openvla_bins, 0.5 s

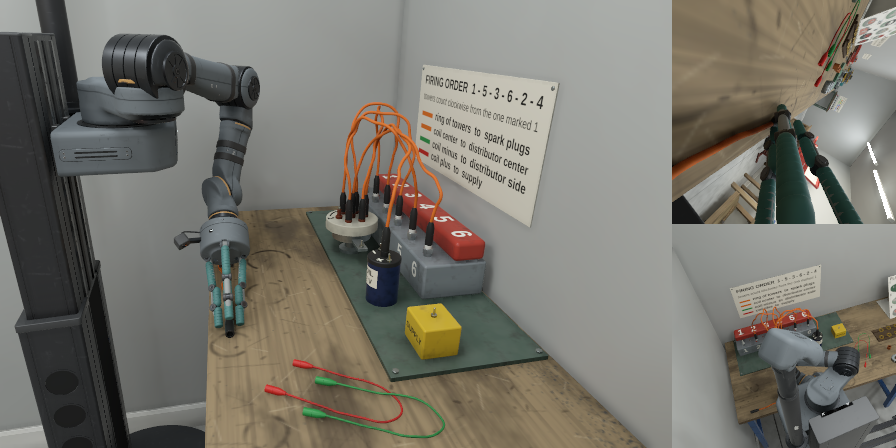R -202 175 873, 18 83 -53, 92 -33 -21, 30. Base. Camera 515, 3 -93 -37

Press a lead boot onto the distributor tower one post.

128 128 128 129 128 128 20 128 128 128
